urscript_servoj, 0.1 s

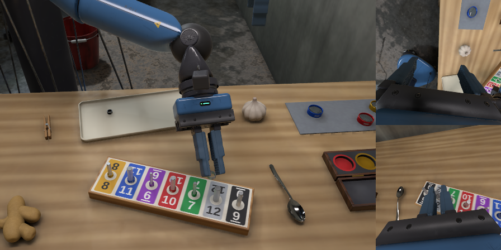R joints -8 18 64 -52 -56 -107, 660 -283 88, 57 -58 -59, -71 -70 0, 14. L joints -15 23 94 0 -111 -136, 558 90 197, 8 -2 -100, 48 -87 6, 94. Torso joints 769. Camera 805 -637 546, -35 63 -69, 85 52 4
servoj([-0.1356, 0.3149, 1.1159, -0.9036, -0.9747, -1.8617]) # right
rq_move(218) # right
servoj([-0.2561, 0.3953, 1.6331, 0.0009, -1.9438, -2.3799]) # left
rq_move(0) # left
set_torso([0.769])

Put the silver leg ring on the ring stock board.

servoj([-0.1170, 0.3713, 1.0126, -0.9231, -0.9280, -1.8302]) # right
rq_move(255) # right
servoj([-0.2559, 0.3941, 1.6358, 0.0013, -1.9453, -2.3800]) # left
